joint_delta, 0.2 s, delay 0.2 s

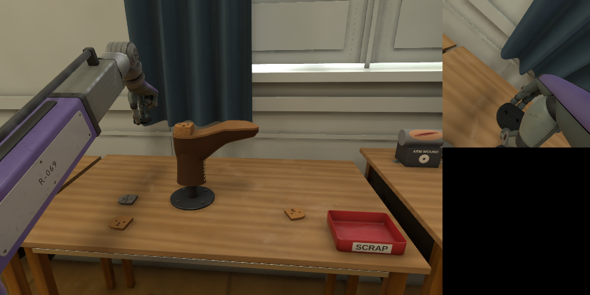R joints -2 111 138 1 -74 -2, 737 43 267, 0 0 -100, 100 7 0, 41, tips 15 16 122, 24 72 123, 6 73 123, -8 29 64, -17 31 57. Torso joints 483. Camera -115 -392 513, 91 19 -36, 19 -98 -2

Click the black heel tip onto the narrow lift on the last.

R608533504564458400485t501514497i499493499m500493498r500500498l501500501
